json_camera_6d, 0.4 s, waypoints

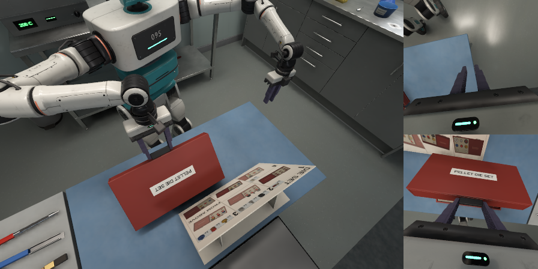R -149 54 648, 4 62 78, -86 42 -29, 70. L 337 -176 928, -5 56 82, 88 -37 31, 24. Base. Camera 783, 2 -55 -83
{"right": {"position": [-0.149, 0.054, 0.648], "rotation": [0.507, 0.665, -0.548, -0.861, 0.419, -0.289], "gripper": 0.070}, "left": {"position": [0.337, -0.176, 0.928], "rotation": [-0.479, -0.739, 0.475, 0.876, -0.369, 0.310], "gripper": 0.024}, "base": [0.000, 0.000, 0.000]}

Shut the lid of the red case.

{"right": {"position": [-0.179, 0.050, 0.731], "rotation": [0.510, 0.709, -0.487, -0.860, 0.416, -0.296], "gripper": 0.064}, "left": {"position": [0.337, -0.176, 0.929], "rotation": [-0.479, -0.738, 0.475, 0.876, -0.369, 0.310], "gripper": 0.024}, "base": [0.000, 0.000, 0.000]}
